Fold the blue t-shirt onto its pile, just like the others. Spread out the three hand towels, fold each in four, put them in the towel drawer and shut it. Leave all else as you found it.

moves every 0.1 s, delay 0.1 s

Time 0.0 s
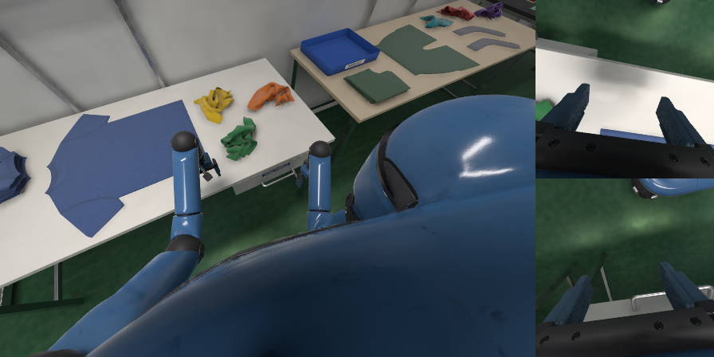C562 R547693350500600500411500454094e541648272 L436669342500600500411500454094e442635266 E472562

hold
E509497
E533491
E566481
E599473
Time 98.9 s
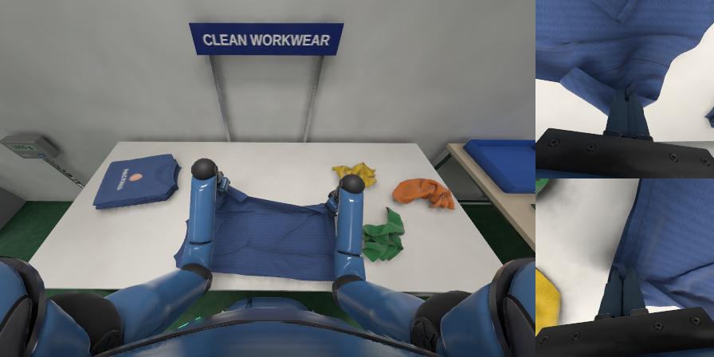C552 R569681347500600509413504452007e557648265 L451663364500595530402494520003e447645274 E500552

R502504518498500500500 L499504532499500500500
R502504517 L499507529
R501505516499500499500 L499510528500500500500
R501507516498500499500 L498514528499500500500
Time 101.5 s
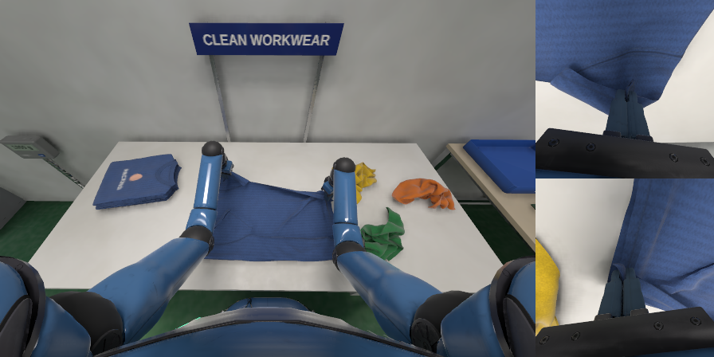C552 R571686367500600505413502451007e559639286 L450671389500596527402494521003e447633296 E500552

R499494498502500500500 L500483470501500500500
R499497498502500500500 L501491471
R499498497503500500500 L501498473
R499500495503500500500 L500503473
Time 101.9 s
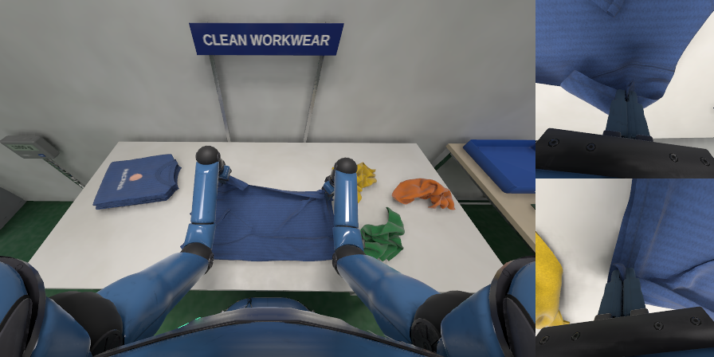C552 R571683366500600509413504451007e559640284 L450665376500596529402494521003e447640286 E500552

R499501492503500500500 L500505472
R499501491503500500500 L501505472
R499501490503500500500 L501506472
R499501491503500500500 L501507473
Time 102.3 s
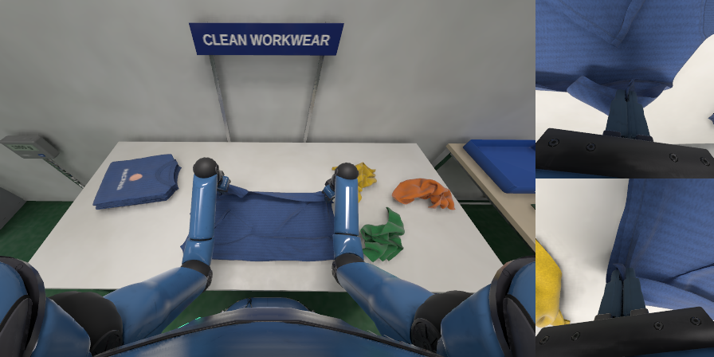C552 R570684363500599514413507452007e558643278 L450667364500596529402494521003e447644276 E500552

R499502491503500500500 L501508474
R499503492 L501510474
R499504492502500500500 L500512474
R499506492503500500500 L500516473499500500500
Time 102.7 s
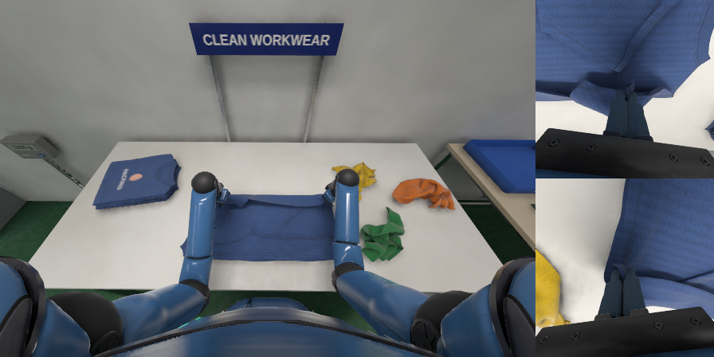C552 R570685359500598517413508452007e558645273 L451671352500596529402494521003e446648264 E500552

R499507491 L501519472
R498507491502500500500 L501521472499500500500
R498508492503500500500 L501522473
R499508493 L500522476499500500500
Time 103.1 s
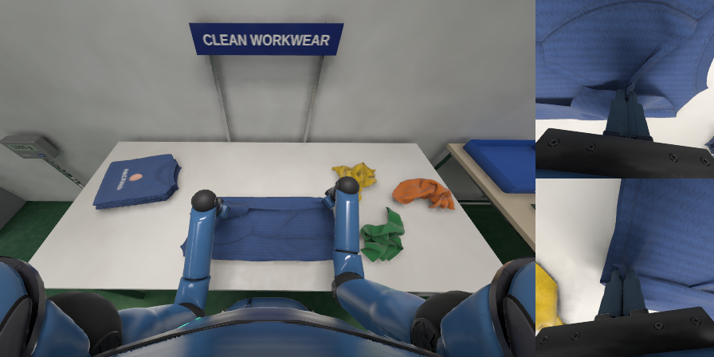C552 R569688356500598521413510452007e557647267 L451678341500596528402494521003e446651250 E500552

R500507494502500500500 L500519479499500500500
R499506496503500500500 L500515484499500500500
R499504497 L500511489499500500500
R500502498502500500500 L500506493
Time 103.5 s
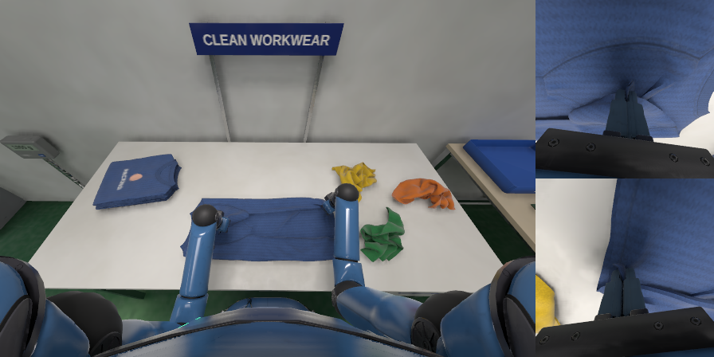C552 R569691353500597525413512453007e556649262 L451687331500596526402494521003e445651239 E500552

hold
hold
hold
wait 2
R500500497498500499500 L500501498498500500500
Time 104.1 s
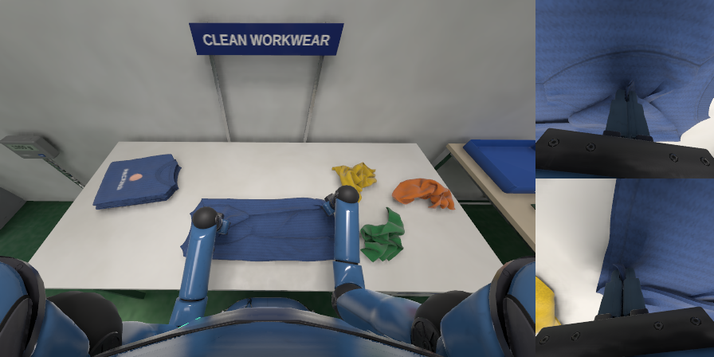C552 R569691353500597526413512453007e556649260 L451688330500597526402495521003e445651238 E500552

R500501494497500500500 L500502495497500500500
R500501490497500500500 L500503492497500500500
R500501487497500500500 L500504490497500500500
R499502485497500500500 L500504489497500500500
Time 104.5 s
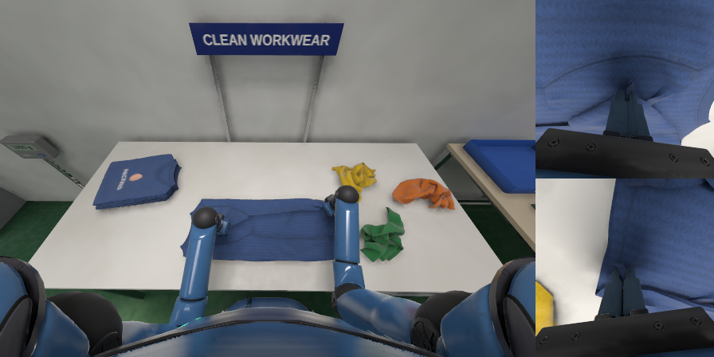C552 R569692350500597523413511453007e556649259 L451689328500597523402495521003e445651237 E500552

R500502485497500500500 L500504489497500500500
R500501488498500500500 L500503491497500500500
R500501490497500500500 L500502493
R500501494 L500501495499499500500
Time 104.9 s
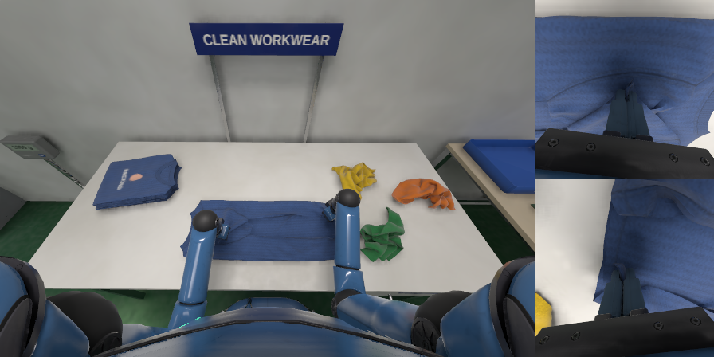C552 R569692345500598519413509452007e555650256 L451691324500598518402496522003e444651236 E500552

R500500497500500500530 L500501497499500500532
R500499497 L500499497
R500498497500500500534 L500498496500500500536
R500496496 L500496496
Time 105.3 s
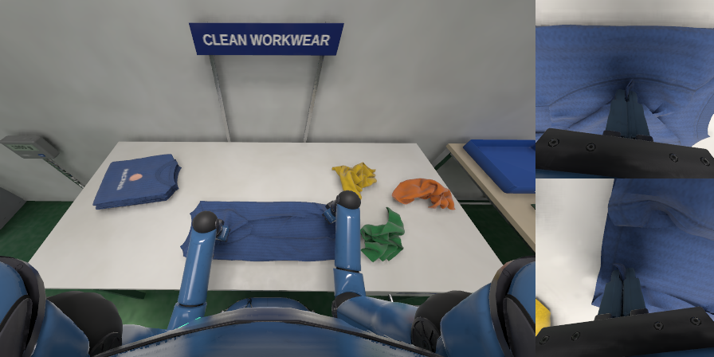C552 R568693342500598517413508452007e555650255 L451691322500599517402497522003e444651234 E500552

R500494496500500500530 L500494497500500500524
R501492497 L500491498
R501489497500500500503 L500489498
R501485496 L500485497501500500500
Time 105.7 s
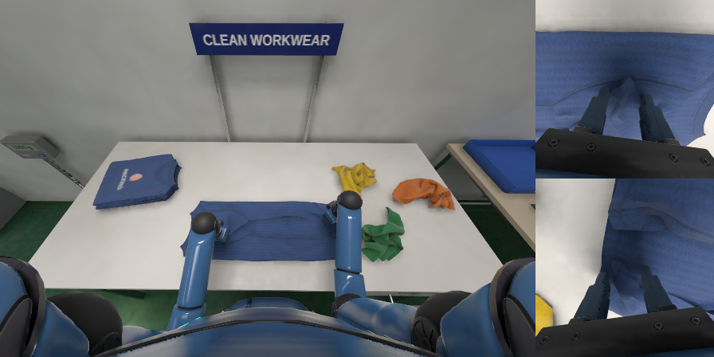C552 R569690341500598517413508452045e555650254 L451689321500599517402497522043e444650233 E500552

R501480496 L500482497501500500504
R502476497 L500479497501500500500
R502475497500500500504 L500477497502500500500
R502479498 L500481497
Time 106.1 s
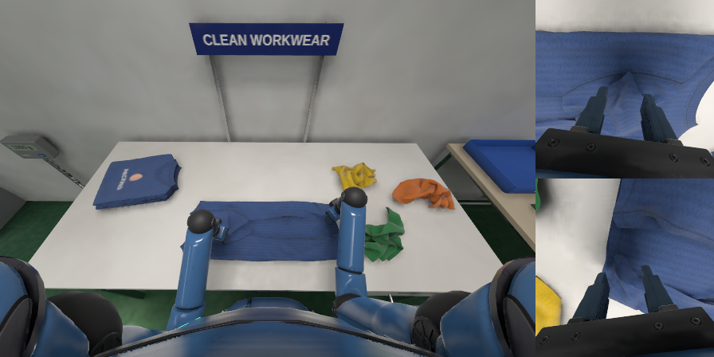C552 R569682339500598518413509452046e555650255 L451681319500598519402496522047e444650234 E500552

R501485499 L500487498501500500500
R500492499 L500493500
L500498500500500500503
hold
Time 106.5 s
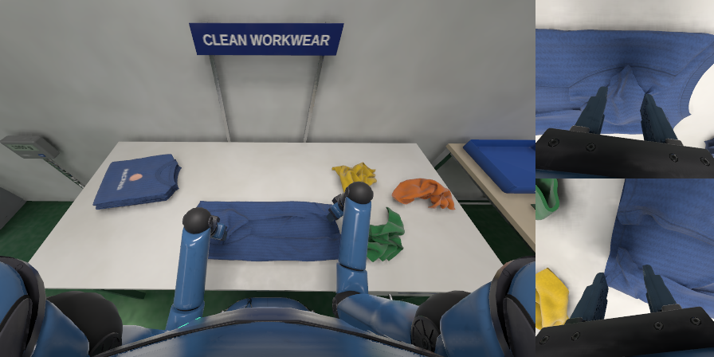C552 R570675339500598518413509452050e556650256 L451675319500598521402496521047e444650234 E500552

hold
hold
hold
hold
B499499502
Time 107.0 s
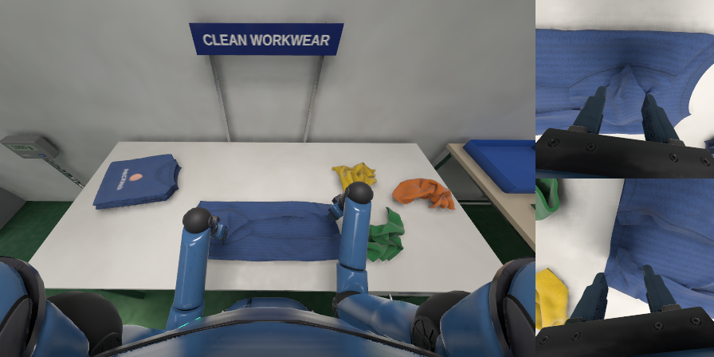C552 R570675338500598518413509452050e556650257 L451675319500598521402496521050e444650234 E500552

B497495506
L500499499 B495489513
B493483519
B490478526
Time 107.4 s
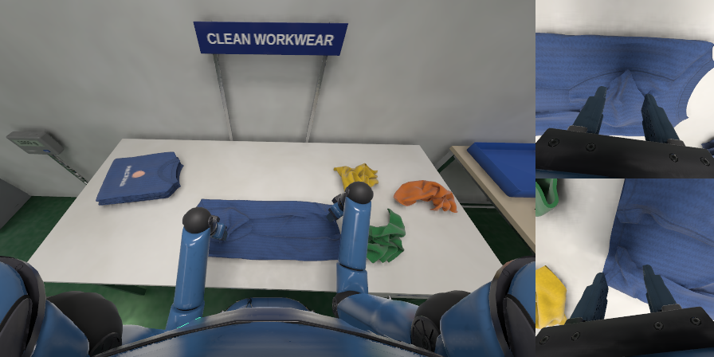C552 R570675338500598517413509452050e556650256 L451675318501598520402496521050e444650235 E500552

B488473532
B486468537
B485464542
R501500500 B484461546
